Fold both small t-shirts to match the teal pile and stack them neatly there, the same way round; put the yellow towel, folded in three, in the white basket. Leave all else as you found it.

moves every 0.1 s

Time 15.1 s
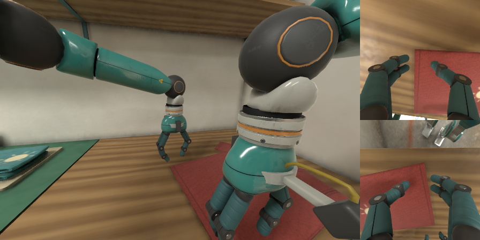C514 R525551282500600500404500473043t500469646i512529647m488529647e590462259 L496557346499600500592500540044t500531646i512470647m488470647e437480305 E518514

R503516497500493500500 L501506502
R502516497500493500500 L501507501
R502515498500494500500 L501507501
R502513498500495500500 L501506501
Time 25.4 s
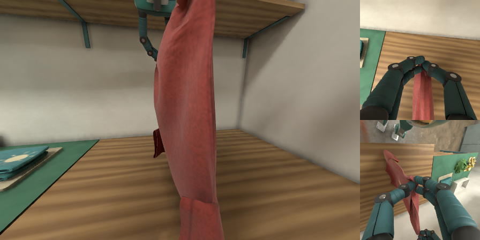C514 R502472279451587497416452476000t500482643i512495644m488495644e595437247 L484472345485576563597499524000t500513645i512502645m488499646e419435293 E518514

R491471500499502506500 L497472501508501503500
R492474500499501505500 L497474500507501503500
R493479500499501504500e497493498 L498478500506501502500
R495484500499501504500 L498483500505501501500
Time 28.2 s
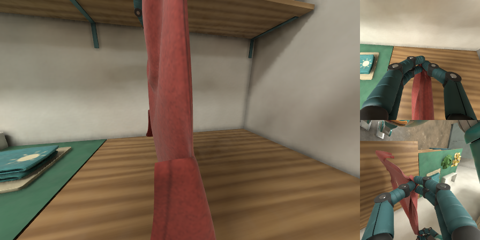C514 R497458279443582498420443479000t500483643i512495644m488495644e593433246 L482458345484566573598500522000t500513645i512502645m488500646e418430290 E518514

hold
hold
hold
hold
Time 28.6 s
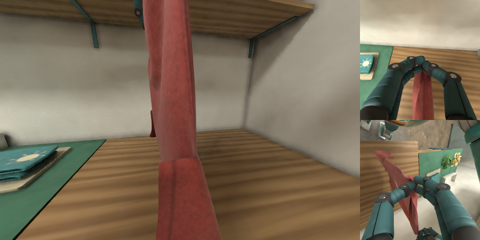C514 R497458279443582498420443479000t500483643i512495644m488495644e593433246 L482458345484566573598500522000t500513645i512502645m488500646e418430290 E518514

hold
hold
hold
hold
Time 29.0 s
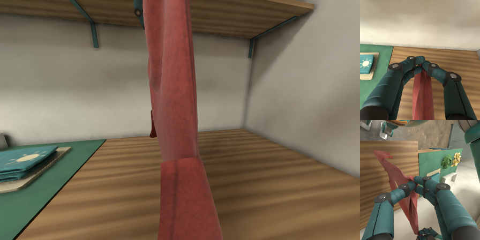C514 R497458279442582498420443479000t500483643i512495644m488495644e593433246 L482458345484566573598500522000t500513645i512502645m488500646e418430290 E518514

hold
hold
hold
hold
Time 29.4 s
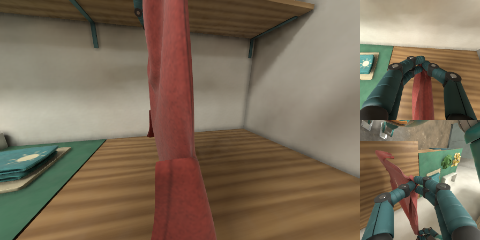C514 R497458279442582498420443479000t500483643i512495644m488495644e593433246 L482458345484566573598500522000t500513645i512502645m488500646e418430290 E518514

hold
hold
hold
hold
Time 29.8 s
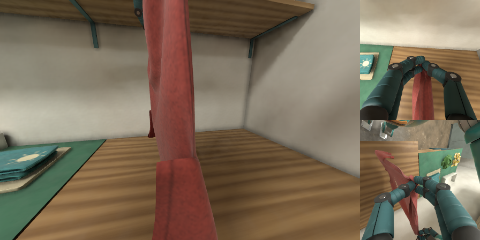C514 R497458279442582498420443479000t500483643i512495644m488495644e593433246 L482458345484566573598500522000t500513645i512502645m488500646e418430290 E518514

hold
hold
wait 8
B500500506
B499499519
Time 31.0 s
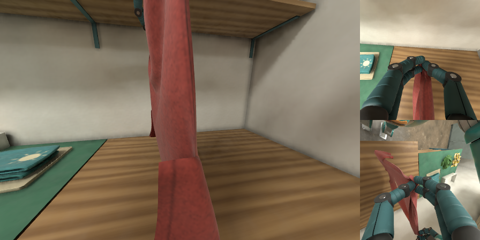C514 R497458279442582498420443479000t500483643i512495644m488495644e593433245 L482458345484566573598500522000t500513645i512502645m488500646e419430291 E517514

B499498534
B498498548
B498498559
B498497568
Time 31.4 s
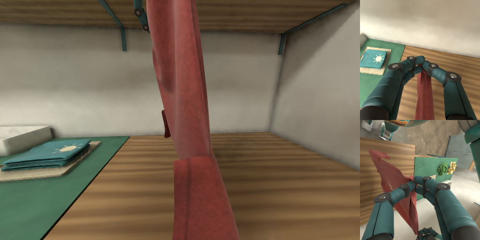C514 R497458279443582498420443479000t500483643i512495644m488495644e594433244 L482458345484566573598500522000t500513645i512502645m488499646e421430292 E517514

B498497572
B498497573
B498497569
B498497562
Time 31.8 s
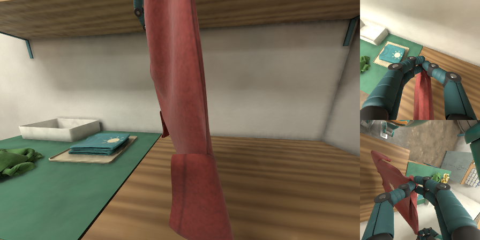C514 R497458279443582498420443479000t500483643i512495644m488495644e594433244 L482458345484566573598500522000t500513645i512502645m488499646e420430292 E518514

B498498551
B499499538
B499499522
hold
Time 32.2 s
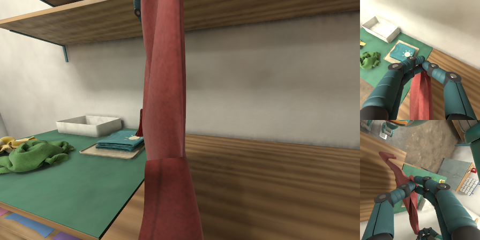C514 R497458279443582498420443479000t500483643i512495644m488495644e593433246 L482458345484566573598500522000t500512645i512502645m488499646e419430290 E518514

hold
hold
hold
hold
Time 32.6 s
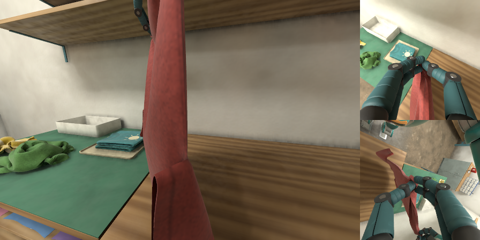C514 R497458279442582498420443479000t500483643i512495644m488495644e593433246 L482458345484566573598500522000t500512645i512502645m488499646e418430290 E518514

hold
hold
hold
hold
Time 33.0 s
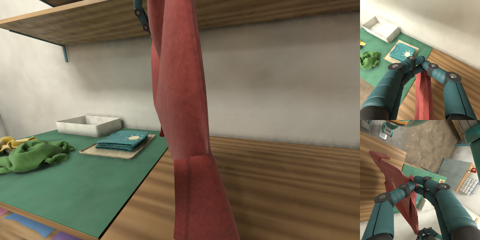C514 R497458279442582498420443479000t500483643i512495644m488495644e593433246 L482458345484566573598500522000t500512645i512502645m488499646e418430290 E518514

hold
hold
hold
hold
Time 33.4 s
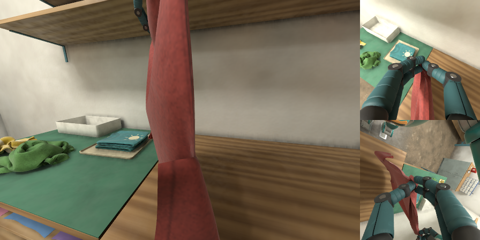C514 R497458279442582498420443479000t500483643i512495644m488495644e593433246 L482458345484566573598500522000t500512645i512502645m488499646e418430290 E518514

hold
hold
hold
hold
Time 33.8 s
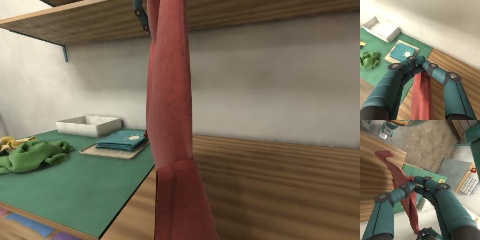C514 R497458279442582498420443479000t500483643i512495644m488495644e593433246 L482458345484566573598500522000t500512645i512502645m488499646e418430290 E518514

hold
hold
hold
hold
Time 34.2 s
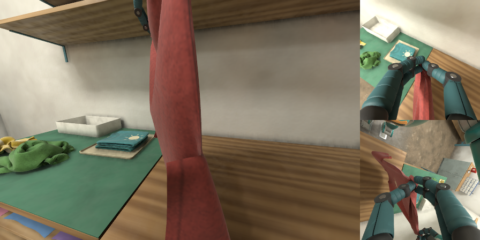C514 R497458279442582498420443479000t500483643i512495644m488495644e593433246 L482458345484566573598500522000t500512645i512502645m488499646e418430290 E518514

hold
hold
hold
hold
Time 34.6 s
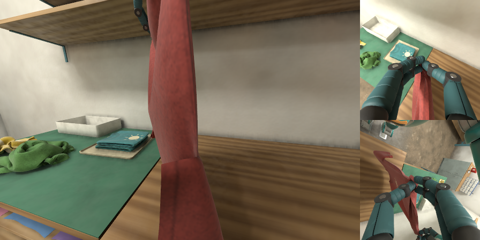C514 R497458279442582498420443479000t500483643i512495644m488495644e593433246 L482458345484566573598500522000t500512645i512502645m488499646e418430290 E518514

hold
hold
hold
hold
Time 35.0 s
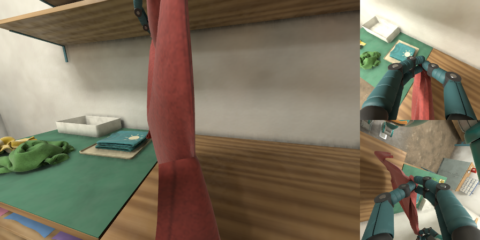C514 R497458279442582498420443479000t500483643i512495644m488495644e593433246 L482458345484566573598500522000t500512645i512502645m488499646e418430290 E518514

hold
hold
hold
R493500504500502500500 L501500504500502500500
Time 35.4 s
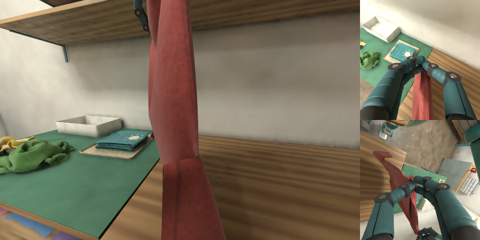C514 R497458279442582498420443479000t500483643i512495644m488495644e593433246 L482458345484566573598500521000t500512645i512502645m488499646e418430290 E518514

R485500509501504500500 L502500508500504500500
R477500513501506500500 L502500513500506500500
R473500517501508501500 L503500516500507500500
R470501519501510501500e476490507 L504501519500509500500
